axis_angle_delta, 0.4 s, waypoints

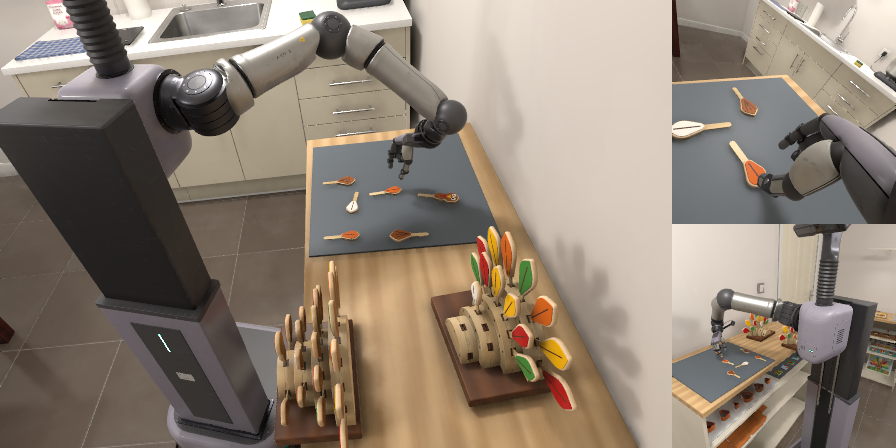R 259 -489 71, -21 27 -94, 79 61 0, 24, tips 13 14 104, 12 64 105, 5 36 62, -9 34 55. Base. Camera -623 -622 712, 70 24 -67, 23 -97 -11

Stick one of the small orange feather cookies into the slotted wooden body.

position: -0.4 0.0 0.1; rotation: -0.75 -0.63 0.22 0.4; gripper: 2.4; thumb: 0.0 0.0 0.0; index: 0.0 0.0 0.0; middle: 0.0 0.0 0.0; ring: 0.0 0.0 0.0
base: -0.2 0.0 0.0
